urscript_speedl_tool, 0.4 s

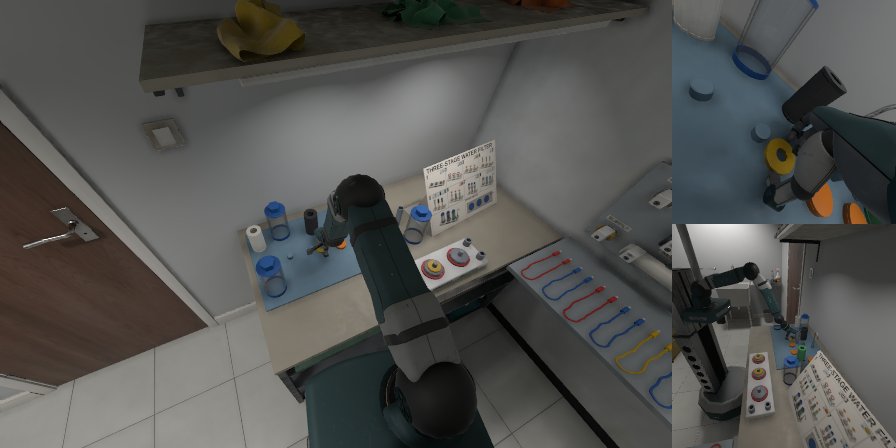R -59 880 637, 0 100 0, -32 0 95, 36, tips 15 12 112, 15 81 113, 6 44 75. Base. Head -10 49. Camera 893, 0 75 66, 100 0 0

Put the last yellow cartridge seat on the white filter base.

speedl(in_tool([0.000, 0.000, 0.009, 0.00, 0.00, 0.00]), a=5)
rq_move(165)
set_thumb([0.001, 0.017, -0.009])
set_index([0.002, -0.015, -0.010])
set_middle([0.000, 0.000, 0.000])
set_base([0.000, 0.000, 0.000])
set_head([0.00, 0.00])
